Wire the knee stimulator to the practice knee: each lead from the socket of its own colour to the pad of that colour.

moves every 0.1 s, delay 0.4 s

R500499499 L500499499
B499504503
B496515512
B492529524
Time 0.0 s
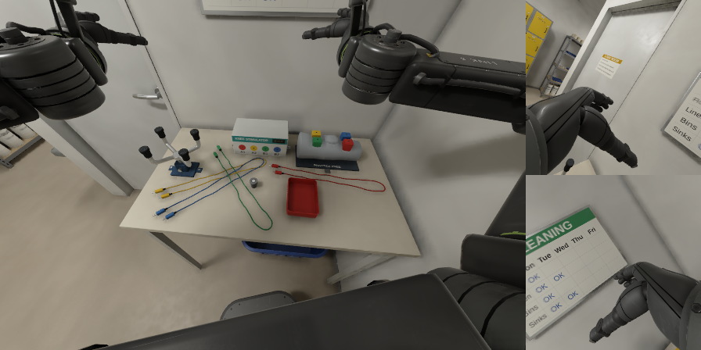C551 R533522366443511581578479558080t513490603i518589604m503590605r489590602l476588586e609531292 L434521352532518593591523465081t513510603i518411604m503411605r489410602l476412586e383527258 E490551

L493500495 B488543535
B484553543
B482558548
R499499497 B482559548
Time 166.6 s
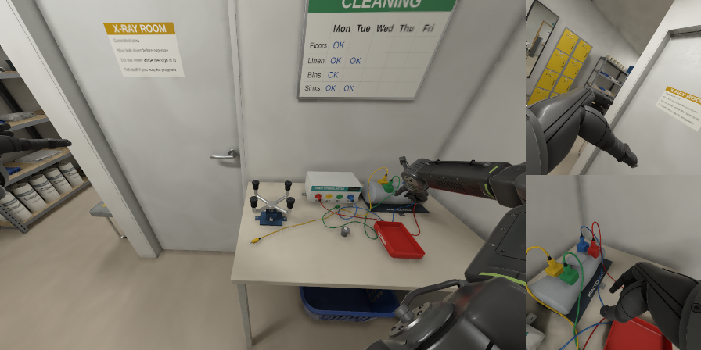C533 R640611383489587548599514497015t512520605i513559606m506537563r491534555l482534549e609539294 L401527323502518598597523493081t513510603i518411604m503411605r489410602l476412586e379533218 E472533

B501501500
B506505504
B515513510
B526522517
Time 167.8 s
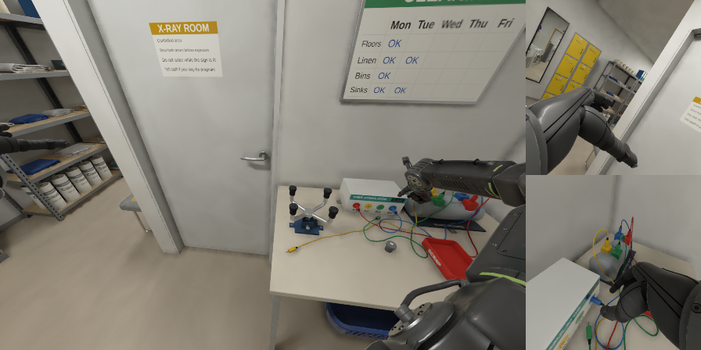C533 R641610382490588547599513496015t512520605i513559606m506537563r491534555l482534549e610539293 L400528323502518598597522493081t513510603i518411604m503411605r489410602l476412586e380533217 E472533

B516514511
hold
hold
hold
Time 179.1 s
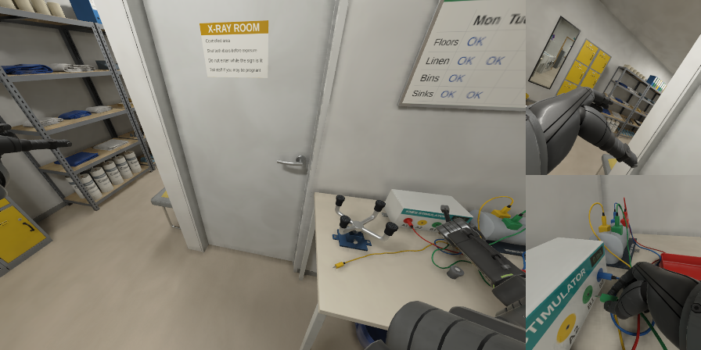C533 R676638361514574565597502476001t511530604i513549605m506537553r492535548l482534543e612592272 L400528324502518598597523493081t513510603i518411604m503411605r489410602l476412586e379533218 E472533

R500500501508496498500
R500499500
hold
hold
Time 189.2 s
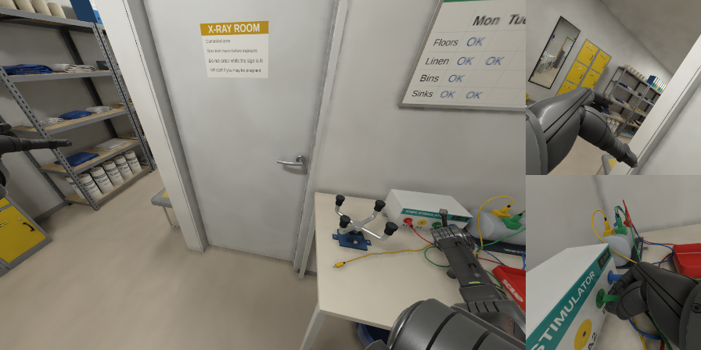C533 R677639367517559579597503477003t510528604i513551605m506537556r491535550l482534546e606600276 L400528324502518598597523493081t513510603i518411604m503411605r489410602l476412586e380533219 E472533

R497500486477498504500t500501500i500499500m500500502r500500502e512477504
R497500488478498504500
R498500491483499503500m499500502
Rr500499501
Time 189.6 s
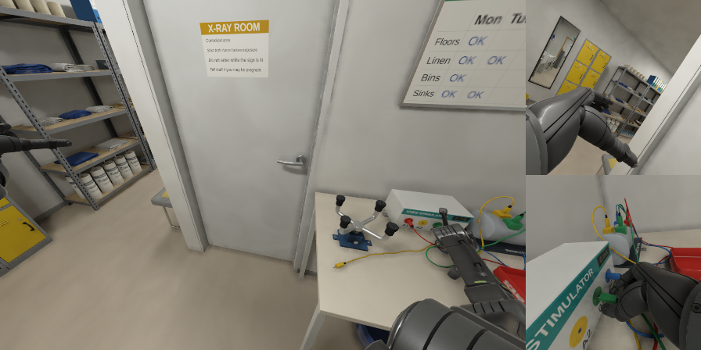C533 R677640364516569570597501477010t513523604i513555605m506536560r491534553l482533550e609597275 L400527324502518598597523493081t513510603i518411604m503411605r489410602l476412586e380533218 E472533

R499499497
Rt499503500i500496500
Rt500505500i501494500
Rt500505500i501494500
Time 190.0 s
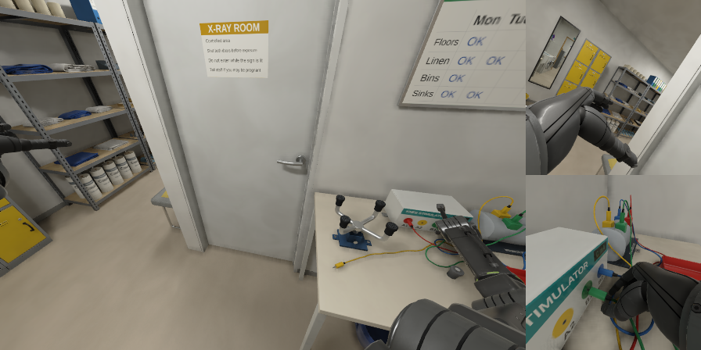C533 R676641360512583554598500478008t513524605i513555606m505536562r491534555l482533551e611591276 L400528324502518598597523493081t513510603i518411604m503411605r489410602l476412586e380533218 E472533

Rt500505500i501494500
Rt500505500i501494500
Rt500505500i501494499
Rt500505500
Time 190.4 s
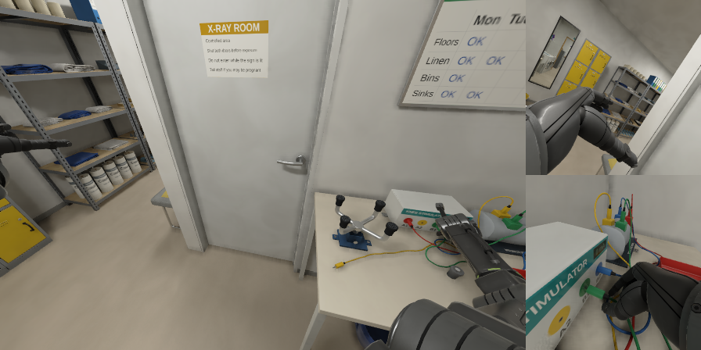C533 R676641360512585552598500478003t513528605i513550606m505536562r491533556l482533551e611591277 L400528324502518598597523493081t513510603i518411604m503411605r489410602l476412586e379533218 E472533

Rt500504498i500495498
R500499499t501510496i502489496m501500498r500500498l500500498
R500499500t501512495i502487495m501500497l501500498
Rr500500497l501500498
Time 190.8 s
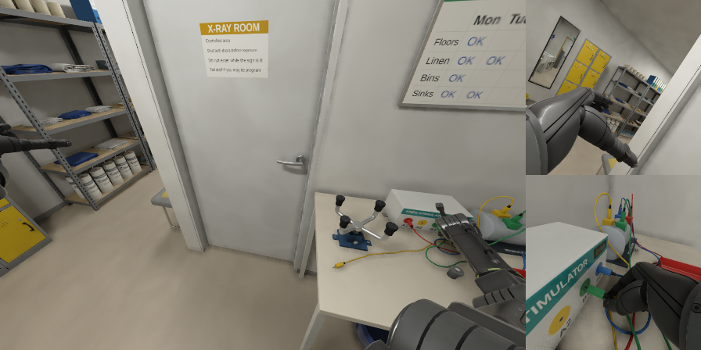C533 R676641360512585552598500478000t513532605i514544606m505536562r491533556l482533551e611591277 L400528324502518598597523493081t513510603i518411604m503411605r489410602l476412586e380533218 E472533

R500498501m500500497l501500498
R500498502t501511496i502488495r500500498l501500498
R500499504t501512496m500500497r500500498l500500498
R500500506t502514494i502485493r500500498l500500498
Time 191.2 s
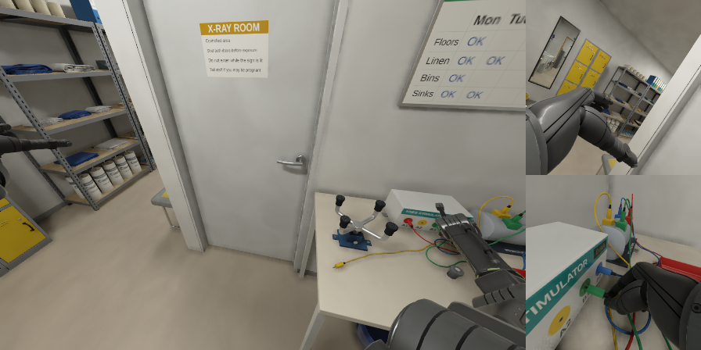C533 R676641360512585552598500478000t513535604i515541605m506536560r491533554l482533549e611591277 L400528324502518598597523493081t513510603i518411604m503411605r489410602l476412586e379533218 E472533

R501500507t503516493i501483492m500500497r500500498l500500498
R501499509t504517492i501481490r500500498
R501500508t507519491i504479488m500500498r500501498l500501498
R500500510t508522490i505477487m500501498
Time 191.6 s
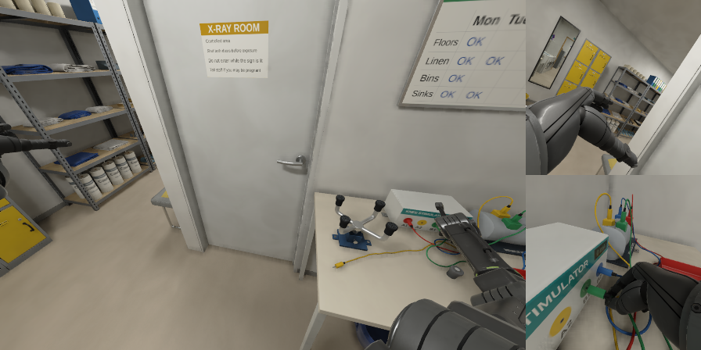C533 R676641361512585552598500478000t511536604i517541605m506536557r492533551l482533546e611591279 L400528324502518598597523493081t513510603i518411604m503411605r489410602l476412586e380533219 E472533

R500500510r500501499
R499499512r500501499l500501499
R499499512t509519491
R499499513r500501499
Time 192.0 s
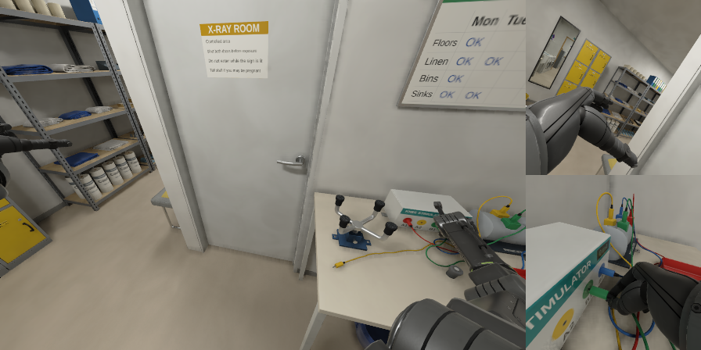C533 R676641363512585552598500478000t507538602i515539604m506537554r492534549l482534544e610590282 L400528324502518598597523493081t513510603i518411604m503411605r489410602l476412586e380533219 E472533

hold
Rr500501499
hold
hold
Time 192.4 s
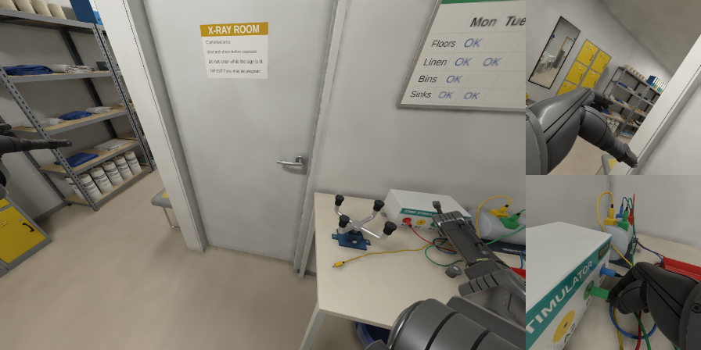C533 R677642364512585552597500477000t506541601i515539604m506538553r492535548l482535543e609590285 L400527324502518598597523493081t513510603i518411604m503411605r489410602l476412586e380533220 E472533

R497500512t510519491i505477486
R496500513t510520489i505475484
R495501514t510521489
R496501514
hold
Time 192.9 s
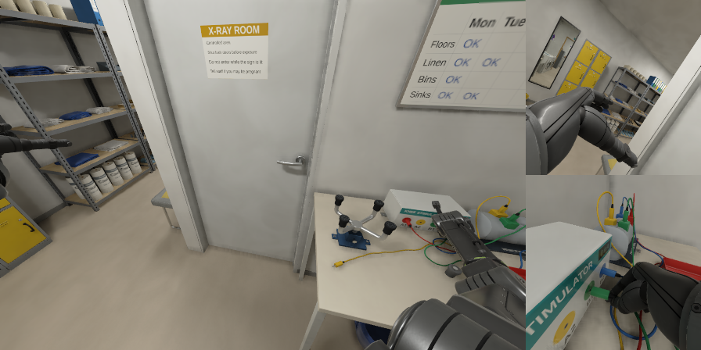C533 R677642365512585552597500477000t505541601i515539604m506538553r492536547l482535543e609590286 L400527324502518598597523494081t513510603i518411604m503411605r489410602l476412586e380534220 E472533

Rt510518491
hold
hold
hold
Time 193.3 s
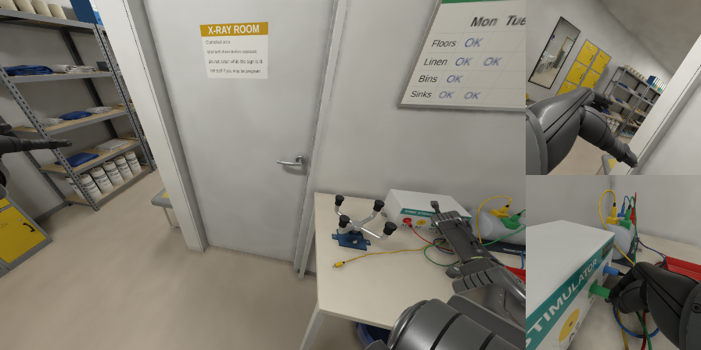C533 R676643365512585552597500477000t506544600i515537603m506538553r492536547l482535543e608591286 L400527324502518598597523493081t513510603i518411604m503411605r489410602l476412586e379533220 E472533

R496498506
R496497501t510517491i505477486
R496497498t509508496i503486492m500500502r500499501l500500501
R496496496t507491503i500505500m500498504r500499503l500499503
R496496495t506478505i498518502m500499506r500498507l501497505
R496494494t506477505i498520502r500499505l501498505
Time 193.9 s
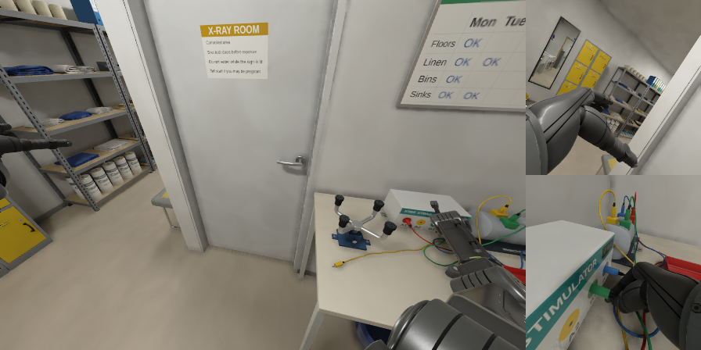C533 R676643365512585552597500477000t506544600i515538603m506538553r492536547l482535543e608591285 L400527324502518598597523493081t513510603i518411604m503411605r489410602l476412586e379533220 E472533

R496485490500497500500i497520502m500500505
R495474485501493500500t502493501i499508500m500500504r500500502l500500502
R489457478504483500500i500501500m500500502e513500448
R479442471507473500500i500498500m500500501r500500502e513500431
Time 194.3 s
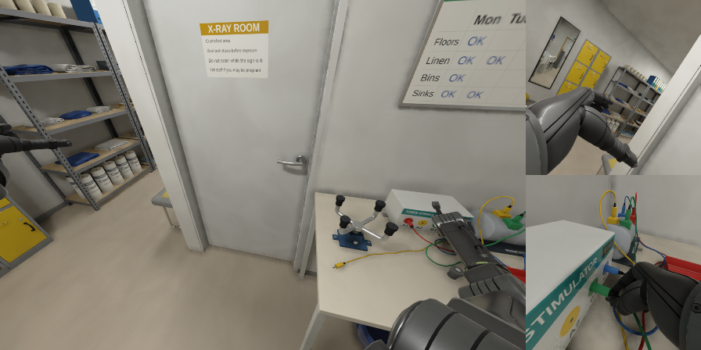C533 R675642363512585552598500478000t510532603i514548605m506536558r492534552l482533547e609592280 L400528324502518598597523493081t513510603i518411604m503411605r489410602l476412586e379533218 E472533

R467434465512465500500e508501419
R455432460516461501500e502499415
R444441457519459503500t499501500i500499500e495498416
R437453457520459504500e491493421
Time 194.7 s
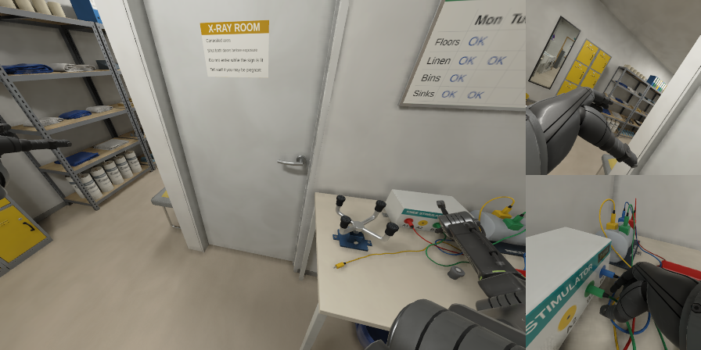C533 R673634359506584554599501488015t513520605i513560605m506536562r492534554l482532550e613592267 L400528323502518598597523493081t513510603i518411604m503411605r489410602l476412586e379533218 E472533

R439469461517463505500e497467429
R445482466513468505500e505438441
R451491469509473505500e510418456
R455500470506475505500e509418472
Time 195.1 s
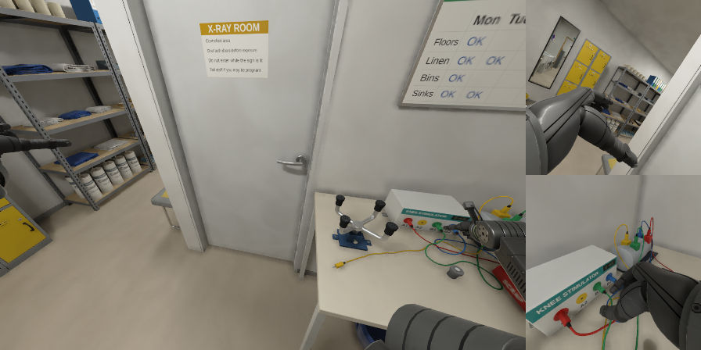C533 R659615348481575564596502527014t513521605i513558605m506536562r492534555l482532550e613591243 L400527324502518598597523493081t513510603i518411604m503411605r489410602l476412586e380533219 E472533

R456508470503475503500e505432484
R455515470501475502500e502455493
R452525471500472499500e500475496
R446537471498466497500e500499500
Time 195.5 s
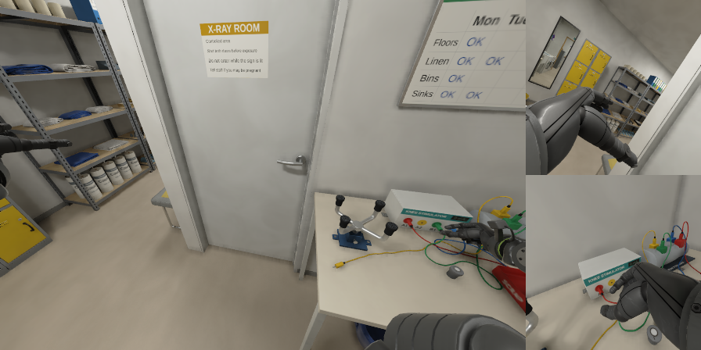C533 R640610338455565562581500559013t512521605i513558605m506536562r492534555l482532550e615571227 L400528324502518598597523493081t513510603i518411604m503411605r489410602l476412586e380533219 E472533

R440548475497461493500e502516507
R435554483496458489500
R430551497496457487500
R425542514497456488500
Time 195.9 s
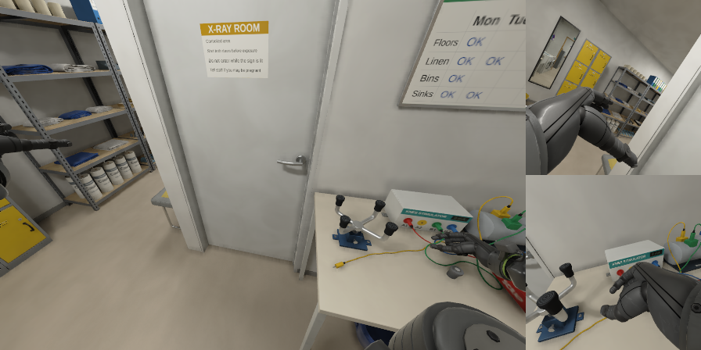C533 R625615329439564547561500579013t512521605i513558605m506536562r492534555l482532550e615560225 L400528324502518598597523493081t513510603i518411604m503411605r489410602l476412586e380533219 E472533

R423532527498459490500
R427523532499466494500
R436516530500476496500
R448511524500486498500
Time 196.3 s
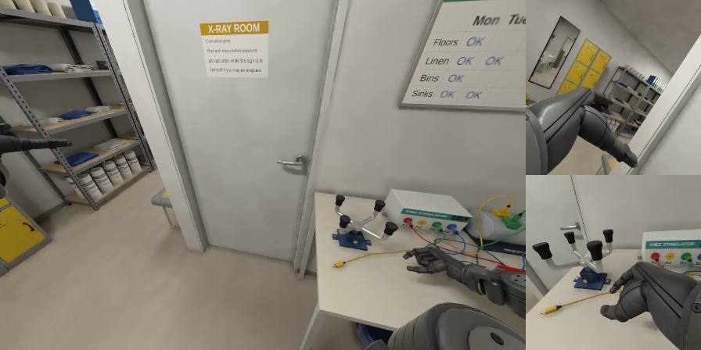C533 R605630324432572517523499597013t512521605i513558605m506536562r492534555l482532550e617566232 L400527324502518598597523493081t513510603i518411604m503411605r489410602l476412586e380533219 E472533

R463507517500493499500
R478504509500497500500
hold
hold
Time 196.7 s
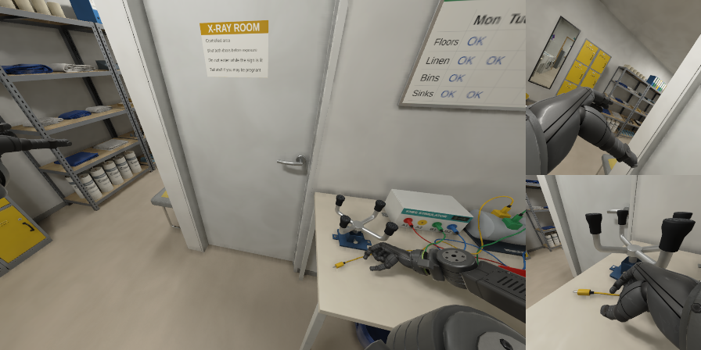C533 R583638332436576492488500599013t512521605i513558605m506536562r492534555l482532550e621569251 L400528324502518598597523493081t513510603i518411604m503411605r489410602l476412586e380533218 E472533

hold
hold
R493503498
R486508497
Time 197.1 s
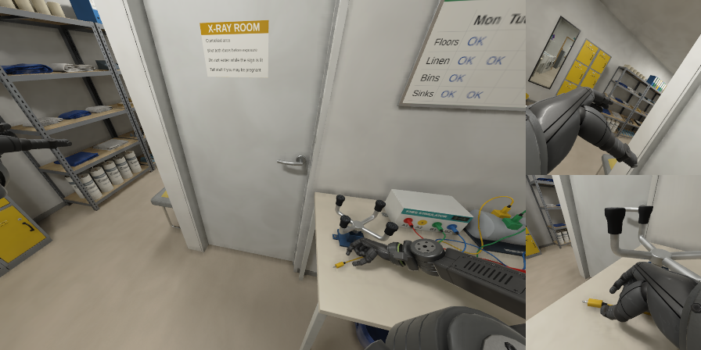C533 R576640336437577489483500599013t512521605i513558605m506536562r492534555l482532550e621569256 L401527324502518598597523493081t513510603i518411604m503411605r489410602l476412586e380533218 E472533

R480515496
R479520496
R483520497
R489518497
R495512498
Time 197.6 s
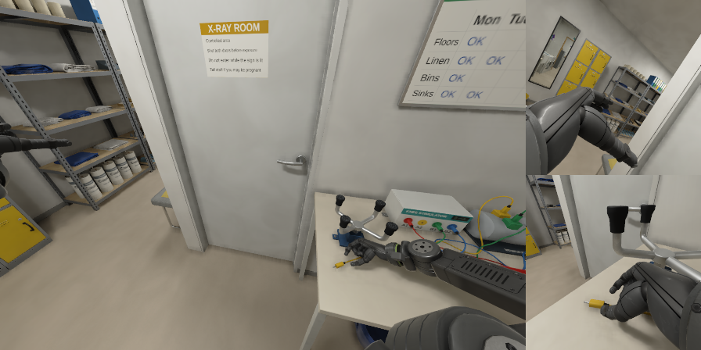C533 R574641336437577489483500599013t512521605i513558605m506536562r492534555l482532550e621570257 L400527324502518598597523493081t513510603i518411604m503411605r489410602l476412586e380533218 E472533

hold
hold
Rt499504500i500497500
Rt499506500i500494500
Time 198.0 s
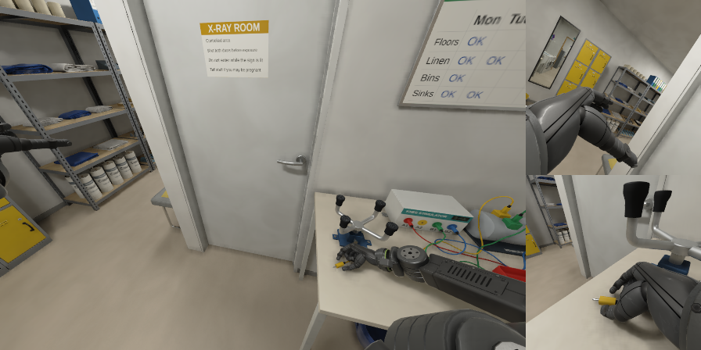C533 R569647335437577489483500599013t512521605i513558605m506536562r492534555l482532550e620573259 L401528324502518598597523493081t513510603i518411604m503411605r489410602l476412586e380533218 E472533

hold
Rt498507499i500493499
Rt499506499i501493499
Rt499506500
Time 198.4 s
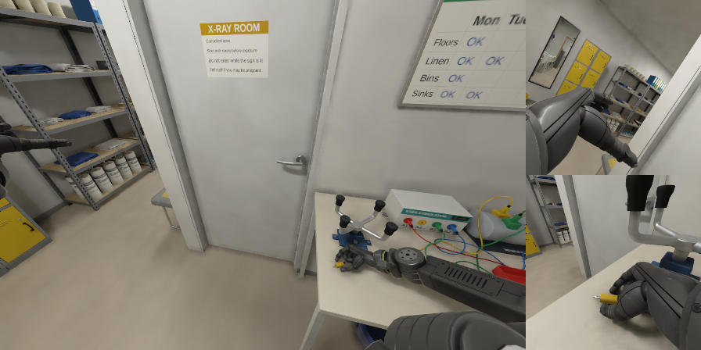C533 R569648335437577489483500599011t514523605i513557606m506536562r492534555l482532550e620574259 L400528324502518598597523493081t513510603i518411604m503411605r489410602l476412586e380533219 E472533

Rt499504499i500497499
Rt499510496i501490496m500500498r500500498l500501499
Rt500517493i503483493m500500497l501500498
Rt500519492i503482493r500500497l501500498
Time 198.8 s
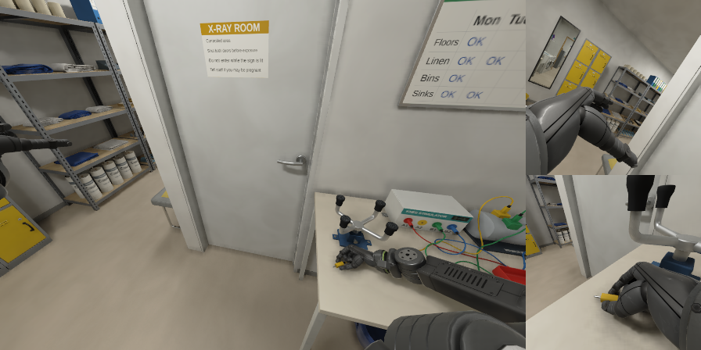C533 R569648335437577490483500599003t514528605i513552606m506536562r492534555l482532550e620574259 L400528324502518598597523493081t513510603i518411604m503411605r489410602l476412586e380533219 E472533

Rm500500497l501500498
R500500499m500500497r500500498l500500498
Rr500500498l500500498
Rm500500497r500500498l500500498
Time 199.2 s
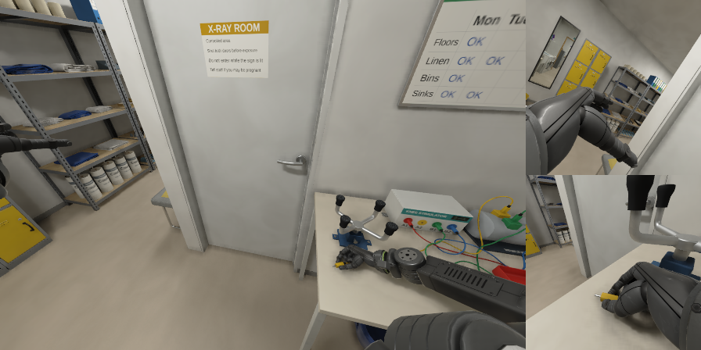C533 R569648335437577489483500599001t515530604i515550605m506536560r492534554l482533548e620574259 L400528324502518598597523493081t513510603i518411604m503411605r489410602l476412586e380533219 E472533

hold
Rm500500498r500500498l500501498
hold
R501498499m500501498r499501498
R503489495499504500500
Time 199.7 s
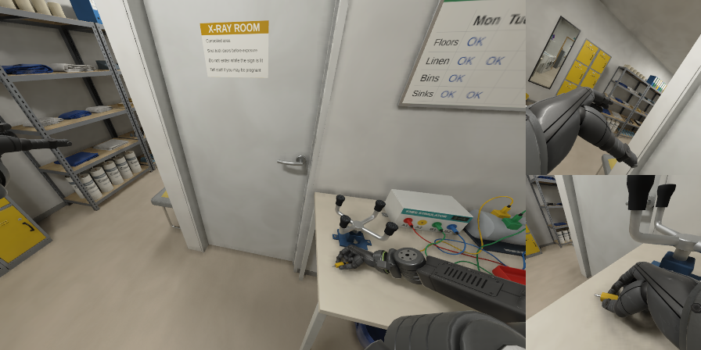C533 R569648335437577489483500599000t515530604i514550605m506537555r492534550l482533545e620574259 L400527324502518598597523493081t513510603i518411604m503411605r489410602l476412586e380533219 E472533

R506478490499509500500
R513464479497520502500t500512496i501487496r500501499l500501499
R520452470495530505500t500507498i501492498
R529440467494538509500t501509497i502490497r500501499
R538432470495542512500t501511496i502488496r500501499
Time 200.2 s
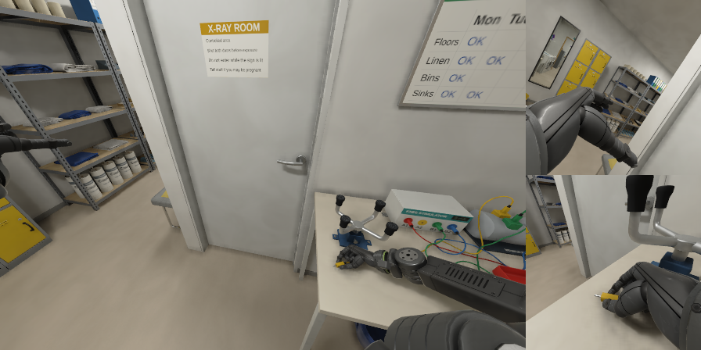C533 R569646334436577491486501599001t514531604i514551605m506538553r491534548l482534544e621571257 L400528324502518598597523493081t513510603i518411604m503411605r489410602l476412586e380533218 E472533

R549433480496544514500t501514495i502486495
R559440490496545514500t501515494i502484493
R571453502497546513500t501517493i503482492
R580467512496546512500t501518492e489458497
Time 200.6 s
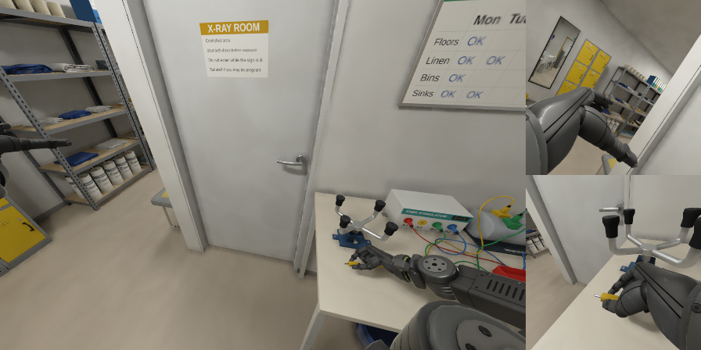C533 R577630326431572510521507598001t514530604i513551605m506538553r492535547l482535543e620554242 L401527324502518598597523493081t513510603i518411604m503411605r489410602l476412586e380533219 E472533

R587480520495546508500e494453528
R590491527494545506500e496447559
R589500532492545503500e493444590
R587508536490544501500e486451612
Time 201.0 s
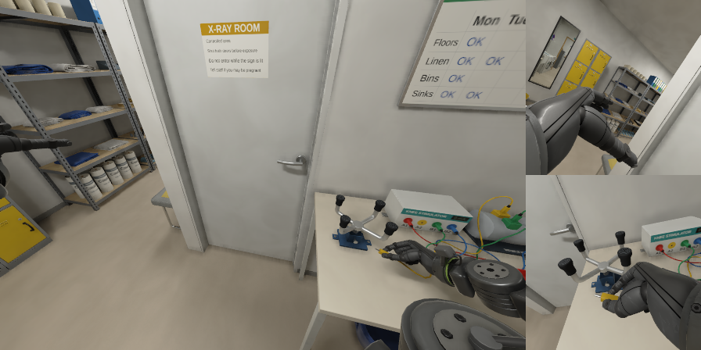C533 R597614326434564540562516577001t514530604i513550605m506538553r492536547l482535543e615539231 L400527324502518598597523493081t513510603i518411604m503411605r489410602l476412586e380533219 E472533

R584516540489544501500e477466626
R581524542488543501500e471490630
R575532544490541502500e470516622
R568539544492538503500e471540609
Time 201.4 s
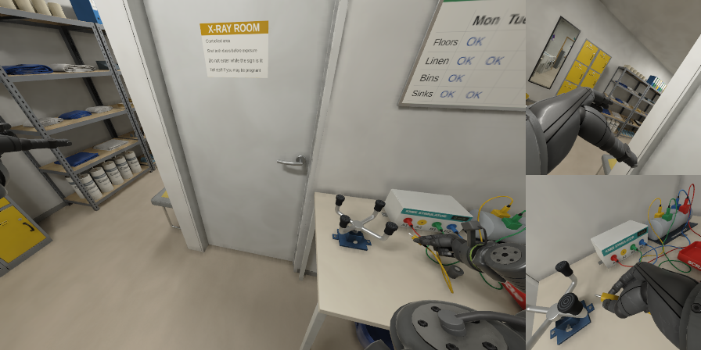C533 R624612336455566560588525539001t514530604i513550605m506538553r492536547l482535543e613523252 L400527324502518598597523493081t513510603i518411604m503411605r489410602l476412586e380533219 E472533

R557546541495532503500e477558589
R546550538498526502500
R533547531499518501500
R522539524
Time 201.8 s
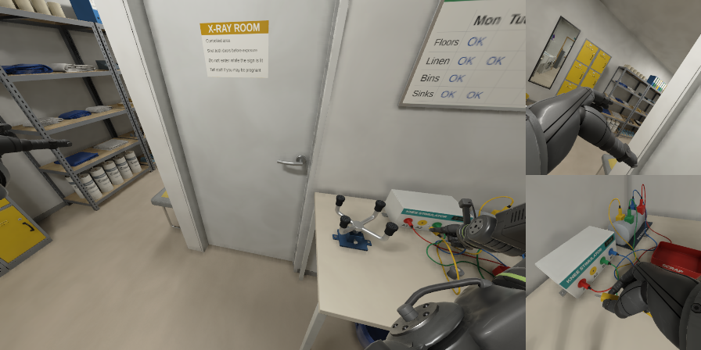C533 R649621349480573565595530496001t514531604i513550605m506538553r492536547l482535543e606523288 L400528324502518598597523493081t513510603i518411604m503411605r489410602l476412586e380533218 E472533

R513525515501506500500
hold
hold
Rt501513495i502487495
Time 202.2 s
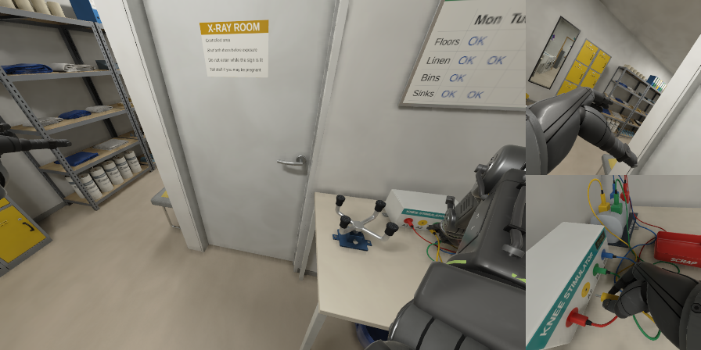C533 R661635361493574566591532475001t514531604i513550605m506538553r492536547l482535543e601542305 L401528323502518598597523493081t513510603i518411604m503411605r489410602l476412586e379533218 E472533

Rt500507498i501492498
hold
R500499499
R501499501
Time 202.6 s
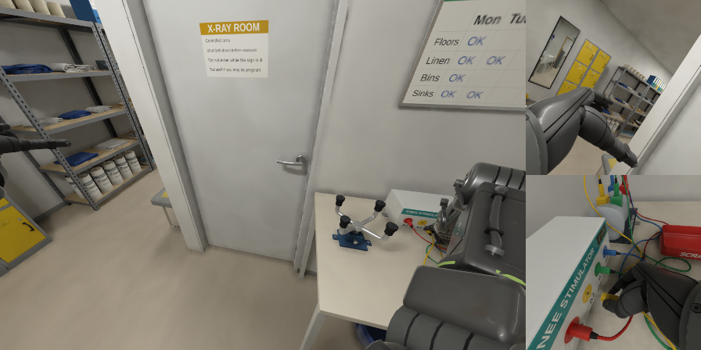C533 R663639363495574567591532473001t514530604i513550605m506538553r492536547l482535543e601547307 L400528323502518598597523493081t513510603i518411604m503411605r489410602l476412586e380533218 E472533

R501499503500499500500
R501499505
R501499506
R501499506
R501499506
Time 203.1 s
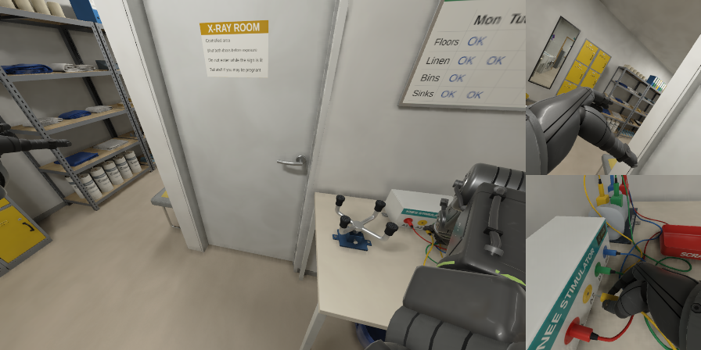C533 R663639364494574567591532473002t514529604i513551605m506537553r492536547l482535543e602548307 L401528323502518598597523493081t513510603i518411604m503411605r489410602l476412586e380533218 E472533

R501499505
R501499505
R501499505
R501499505e502507500
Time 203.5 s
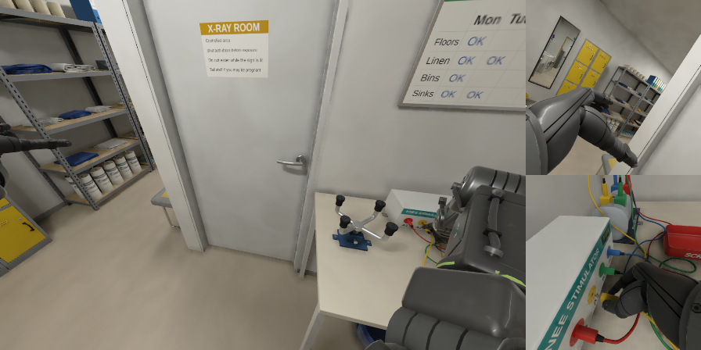C533 R664639366494574567591532473002t514529604i513551605m506537553r492536547l482535543e602550307 L400528323502518598597523493081t513510603i518411604m503411605r489410602l476412586e380533218 E472533

R500499505e503505497
R500499505t503510497i502490496e502505499
Rt504512496i502488495e501503499
Rt504514495i502486495
